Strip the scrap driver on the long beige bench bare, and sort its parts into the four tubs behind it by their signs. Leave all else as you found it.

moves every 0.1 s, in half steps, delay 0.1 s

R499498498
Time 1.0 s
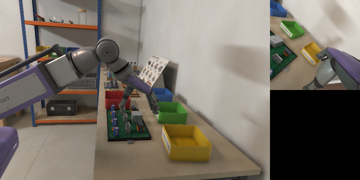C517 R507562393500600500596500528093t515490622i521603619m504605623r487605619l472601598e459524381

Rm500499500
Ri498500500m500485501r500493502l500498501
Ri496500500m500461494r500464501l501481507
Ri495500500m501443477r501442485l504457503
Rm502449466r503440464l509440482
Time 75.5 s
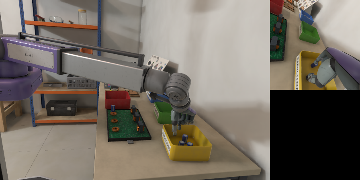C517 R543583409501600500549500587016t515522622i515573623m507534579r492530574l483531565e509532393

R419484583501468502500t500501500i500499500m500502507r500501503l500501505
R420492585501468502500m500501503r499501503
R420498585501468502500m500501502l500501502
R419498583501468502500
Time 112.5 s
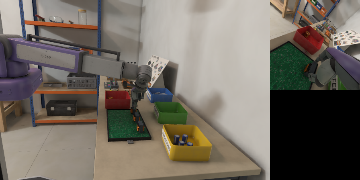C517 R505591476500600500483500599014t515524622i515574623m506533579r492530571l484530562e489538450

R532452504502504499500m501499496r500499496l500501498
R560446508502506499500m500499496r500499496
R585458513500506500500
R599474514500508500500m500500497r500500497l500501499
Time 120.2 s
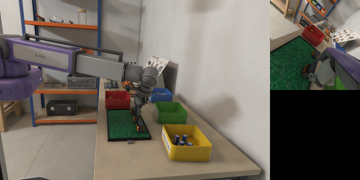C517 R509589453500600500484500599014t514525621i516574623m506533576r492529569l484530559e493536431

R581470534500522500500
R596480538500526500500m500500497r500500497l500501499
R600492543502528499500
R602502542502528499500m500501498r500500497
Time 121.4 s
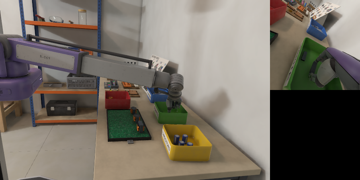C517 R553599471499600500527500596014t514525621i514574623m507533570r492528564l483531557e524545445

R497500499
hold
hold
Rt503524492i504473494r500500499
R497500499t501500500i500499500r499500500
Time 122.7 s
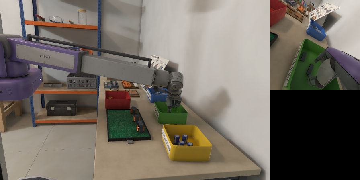C517 R552592470500600500526500597031t515513621i514585623m507534575r492529569l483531560e523539444

R448430448500482500500t500499500i500499500m500501505r499502507l499501508
R432450430500480500500i501497500m500501503r500502506
R425472423500478500500m500501503r500501503
R422486420501476502500i500498500m500501503r500501502l500501504
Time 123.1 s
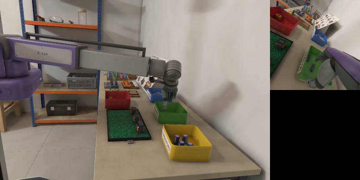C517 R541582459501600500514500599032t515512621i515583623m507535581r491531576l482532567e517531436

R423494417499476503500m500501505
R423500417498476501500
R421508418498476501500
R425518423501478502500
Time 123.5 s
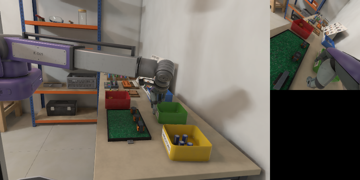C517 R525581442501600500496500600031t515513621i515582623m507536586r491532578l482532570e506529422

R437536435501480502500
R454552452499484503500
R474548474
R492534490
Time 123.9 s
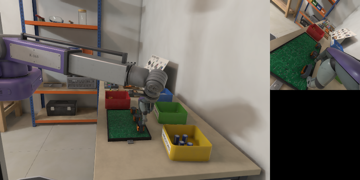C517 R513590429500600501484500599031t515512621i515582623m507536586r491532578l482532570e497537410

R497518499
hold
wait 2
Rt500502500i500494500
Rt500503500i500493500
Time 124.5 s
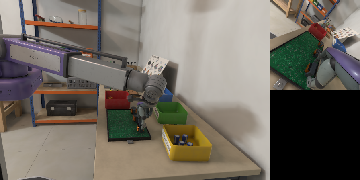C517 R513593429500600500484500599031t515513621i515582623m507536586r491532578l482532570e497540410

Ri500493500
Rt500503500i500494500
hold
Rt500503500i500501500
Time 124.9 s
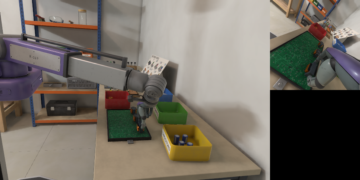C517 R513593429500600500484500599025t514515621i515575623m507536586r491532578l482532570e497540410

Ri500502500
Rt500503500
Rt500503500
Rt500504500
Rt500504500
Rt501506499i501493500
Rt502524493i503474495m500499497r500499497l501500498
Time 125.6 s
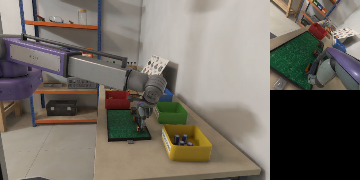C517 R513593429500600500484500599020t515520622i515576623m507536586r491532578l482532570e497539410

Rt505539483i506458486m500498496r500499496l502499496
Rt506543479i507455481m500498496r500499496
R500494500t506545477i508454480m500498496r500499496l502499496
R498490501m500498496r500499496l501499496
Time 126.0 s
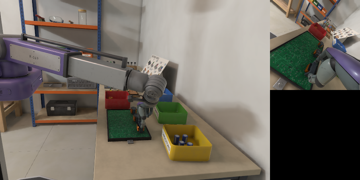C517 R513593429500600500484500599016t515522621i516572623m507534583r492531575l483531566e497540410

R498486501m500499496r500499496l501499496
R501478502m500499496r500499496l501499496
R502470506499502498500i508453480m500499496r500499496l501500497
R515468520500506500500t506543478m500499496r500499496
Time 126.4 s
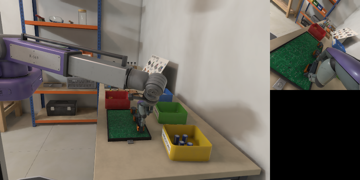C517 R513590429500600500484500599014t515524621i515574623m507532577r492529570l484530561e497536411

R536466546500514500500m500499496r500499496l500501498
R553470567500520500500
R562478578500524500500i508451479m500500497r500500496l500501498
R567486583500526500500
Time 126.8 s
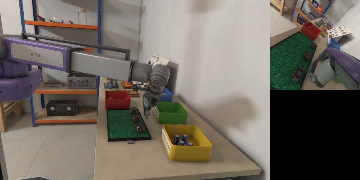C517 R520584438500600500493500600013t515524621i515574623m507531573r492528567l483531558e501532417

R567492585501526497500
R567496585501524497500m500501498r500500497
R567498585501524497500
R563512580502524499500
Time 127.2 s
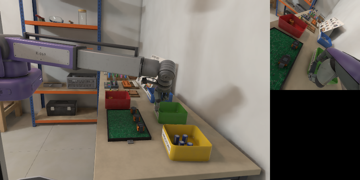C517 R534582456500600499511501599014t515524621i515574623m507532571r492529565l483531556e510530432

R555534570502524499500
R539558549501518497500
R518576523499510498500
R502570504
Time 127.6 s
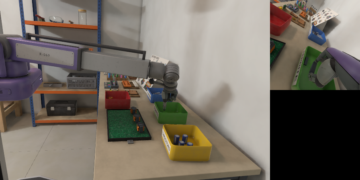C517 R546589471499600500526500597014t515524621i515574623m507532570r492529564l483531556e518536445

R497550499
R497526497
hold
R497500499
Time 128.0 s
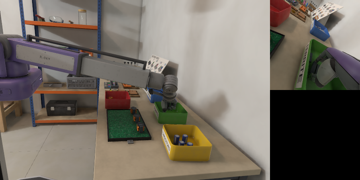C517 R547601471500600500528500596014t515524621i515574623m507532570r492529564l483531556e518546445

Rt505542479
hold
Rt502523492i503473494r500500499
Rt501500500i500501500r500500499
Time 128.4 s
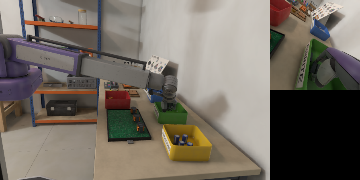C517 R547601471500600500528500596014t515524621i515574623m507532570r492529564l483531556e518547445

R499500498r499500500
Rt501500500r499500500
Ri501500500r500500499
R498494501t500500499r500500499
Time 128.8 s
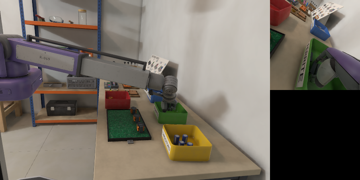C517 R547601471500600500528500596018t515522622i515577623m507532570r492529564l483531556e518547445

R498482501502502499500t500496499i500504500m500500501r500500501l500500501
R497466499502504499500t500489500i500509500m500501508r500501507l500500502
R495450498500512500500t499491501i499508500m500502509r500501506l499500507
R489438500500526500500t500496501i500503500m499502509r499502509l500500510
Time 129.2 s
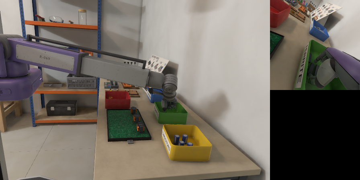C517 R547598471500600500529500596024t516517621i515581623m507533572r492529566l483531557e517544445

R479436502500534500500i500498500m499503508r499502507l500501507
R467440505500538500500t500501500i500497500m499502507r500501503l500501504
R455454506500538500500t500501500i500497500m500501505r500501503l500501502
R444466506499538498500m500501502l500501502
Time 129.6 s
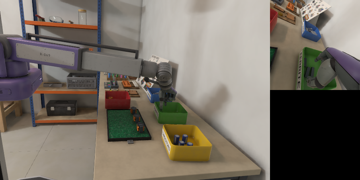C517 R542584472500600500553500585031t515513622i515582623m506536584r492531575l482532566e503531448

R436480507500538500500m500501502l500501504
R432490508500538500500l500500504
R434498508500538500500l500500502
R434502508500538500500l500500501
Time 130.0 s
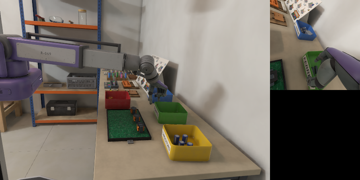C517 R530581473500600500572500569030t515514622i515581623m506536586r491531578l482532569e488529452

R431506507500536500500l500500501
R431508507500536500500
R436514507500538500500
R438522508500538500500
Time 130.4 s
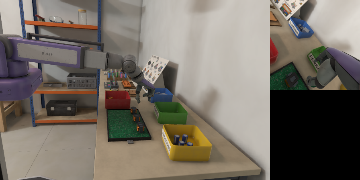C517 R516582475500600500588500547030t515514622i515581623m506537587r491532578l482532570e468530458

R448534506500536500500
R463548504500532500500
R481550501500524500500
R494540500
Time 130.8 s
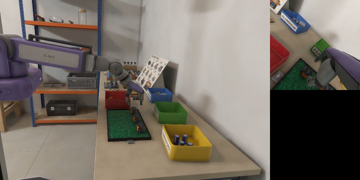C517 R505589476501600500598499522030t515514622i515581623m506537587r491532578l482532570e454536464

R497526499
hold
hold
R500498500
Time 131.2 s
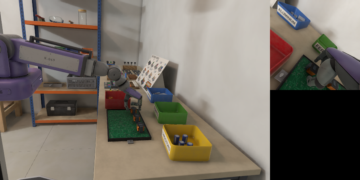C517 R505596476501600500599499517030t515514622i515581623m506537587r491532578l482532570e453541465

hold
Rt500503500i500495500
Rt500504500i500494500
Ri500494500
Ri500495500
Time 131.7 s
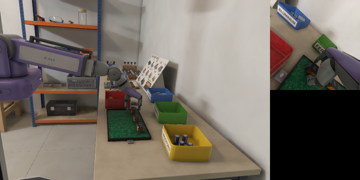C517 R505596476501600500598499517025t515517622i516577623m506537587r491532578l482532570e453541465

hold
Rt500501500i500496500
Rt500502500i500496500
Rt499503500i499496500
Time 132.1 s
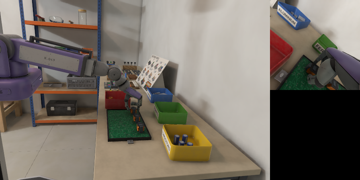C517 R505596476501600500598499517021t515518622i516572623m506537587r491532578l482532570e453541465

Rt499505500i499496500
Rt500505500i500495500
Rt500505500i501494499
Rt500505500i500499500
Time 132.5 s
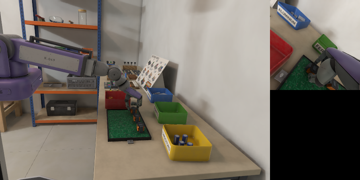C517 R505596476501600500598499517013t515524622i515568623m506537587r491532578l482532570e453541465

Rt500501500i500499500
Rt501516495i502483496m500499498r500499498l501500499
Rt504531487i506465488m500498496r500499496l501499497
Rt506541478i509455479m500498496l502499496
Rm500498496r500499496l502499496
Rm501498496r500499496l502500496
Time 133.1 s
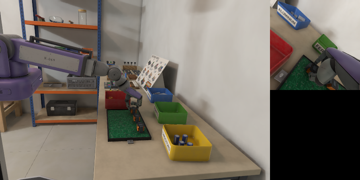C517 R505596476501600500598499517008t515527622i515566623m506535583r492531575l483531567e453541465

R499496498m501499496r500499496l501499496
R499492498m500499496r500499496l501499496
R500490500m500499496r500499496l501499496
R500486500m500499496r500499496
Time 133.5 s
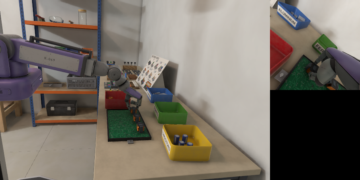C517 R505595476501600500598499517008t515527622i515566623m507534579r492529572l484530562e453541465

R499476498m500499496r500499496
R497466499m500499496r500499496l500501499
R499460498m500499496r500500496l500501499
R499450498
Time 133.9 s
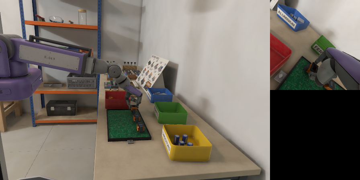C517 R505590476501600500598499517007t515527622i515566623m507532573r492528567l484530558e453536465

R505444513498508501500m500500497r500500497l500501499
R517444541499522503500
R521454567500532500500
R516470582500536500500t505539479r500501498
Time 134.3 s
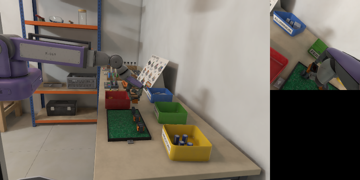C517 R506580480500600500600500510007t515527622i515566623m507532570r492528565l483531557e454528470

R498484585500538500500
R473492582502538499500
R443500573501536497500
R420510563500536500500
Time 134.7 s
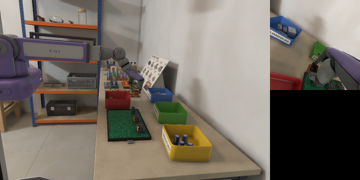C517 R506576497500600500598500483007t515527622i515566623m507532570r492529564l483531556e454525491

R416528548500534500500
R426552535503536501500
R448570521503530501500
R474580511501520502500
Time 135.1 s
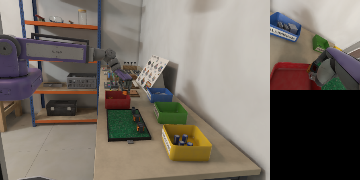C517 R490582509501600500591499458007t515527622i515566623m507532570r492529564l483531556e441530505

R494570502501510502500
R501550497
R498526496
R498508496500500500500
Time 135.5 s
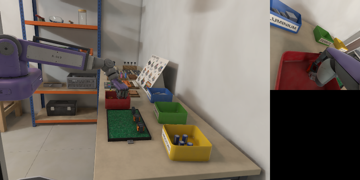C517 R487597510500600500586500449007t515527622i515566623m507532570r492529564l483531556e440542508

R499500498
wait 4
R501498497
hold
hold
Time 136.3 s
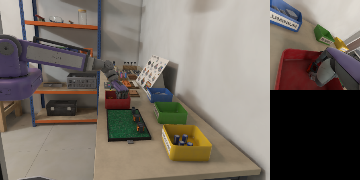C517 R487599510500600500586500449007t515527622i515566623m507532570r492529564l483531556e440543508

hold
Rt502522492i504476493
R498500496t500501500i500501500r500500501
Rt500499500r500500501
R499500498r500500499
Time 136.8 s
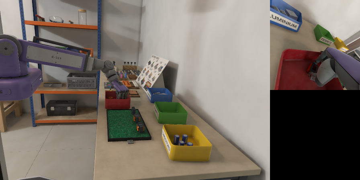C517 R487599510500600500586500449008t515526622i516567623m507532570r492529565l483531556e440543508

R499498498i500499500r500500499
R499492498t500500499i500501500
R499480498t500496499i500504500m500500501r500500501
R501466497t500491500i500509500m500500503r499501505l500500502
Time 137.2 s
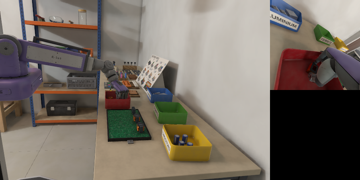C517 R487598510500600500586500449011t515524621i515570623m507532570r492529565l483531557e439542508

R509444490500494500500t500493500m500502510r499501506l499500509
R520430475500486500500t500497501i500504500m500501507l499500506
R539442452500480500500m499503511r500501503l499500505
R558468431500474500500i500499500r500501503l500501503
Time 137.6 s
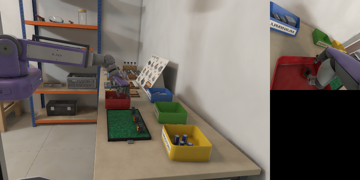C517 R490586507500600500589500455023t515517622i515578623m507533578r492530571l482531563e442532502

R564488420500472500500m499503507r500501503
R561496412500470500500m500501503r500501503l501500505
R553500407500468500500m500501502r500501503l500500505
R546500401501468497500
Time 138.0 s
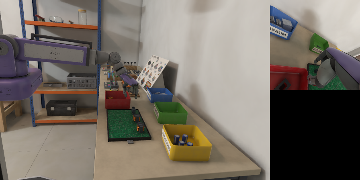C517 R503584490499600500597501475023t515518622i515577623m506536586r492531575l482531567e452531483

R531502396501468497500r500500502l500501502
R519504395499466498500l500501502
R508510393499466498500
R501518398499468498500
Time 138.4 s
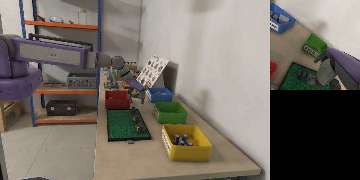C517 R509584471500600500600500496023t515518622i515577623m506536586r492532578l482532570e456532466

R497534419500474500500
R496546443498480501500
R497544471
R498530490
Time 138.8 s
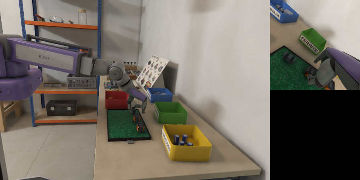C517 R509591453500600501599500516023t515518622i515577623m506536586r492532578l482532571e457537448

R497516499
hold
hold
R500498500
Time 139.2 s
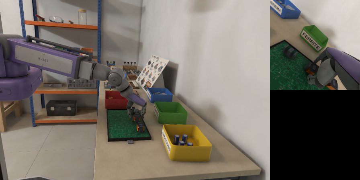C517 R509596452500600500599500517023t515518622i515577623m506536586r492532578l482532571e457541447

hold
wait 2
R499500503
hold
R500498500
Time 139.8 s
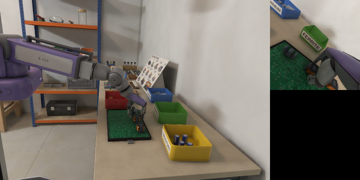C517 R509596453500600500599500516023t515518622i515577623m506536586r492532578l482532571e458541447

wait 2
Rt500503500i500496500
Rt500505500i500495500
Ri500495500
Rt500504500i500494500
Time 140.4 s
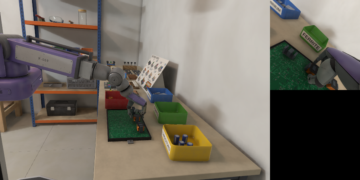C517 R509595453500600500599500516020t515520622i515574623m506536586r492532578l482532571e458541447

Rt500504500i500494500
Rt500505500i500494500
Rt500500499i500494499
Rt501509498i501491499r500500499
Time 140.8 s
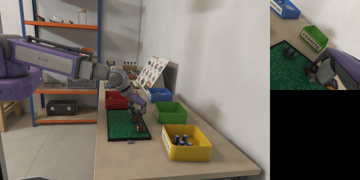C517 R509595453500600500599500516013t515524622i515567623m506536586r492532578l482532571e458541447

Rt503525491i504474493m500499497r500499496l501500497
Rt505539481i508460483m500498496l502499496
R497496499t505542478i508457480m500498496r500499496
R497492499t506543478i509456479m500498496r500499496l502499496
R499490498m501498496r500499496l501499496
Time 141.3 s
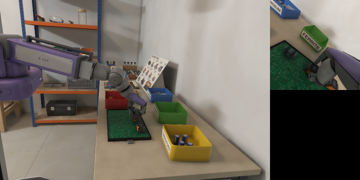C517 R509595453500600500599500517008t515526622i515565623m506534583r492531575l483531567e457541447

R500486500i509456478m501499496r500499496l501499496
R498476501m500499496r500499496l501499496
R497464499t506542477m500499496r500499496l501500497
R499458498m500499496r500499496l501500497
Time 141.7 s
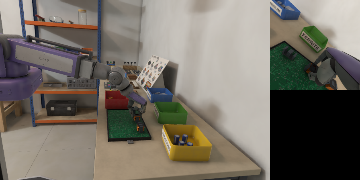C517 R509592453500600500599500516008t515526622i515565623m507533578r492529570l484530561e457537447

R500450500m500499496r500499496
R507440512500492500500t505542477m500499496r500499496l500501498
R517434532500480500500
R531444554500468500500m500500497r499500497
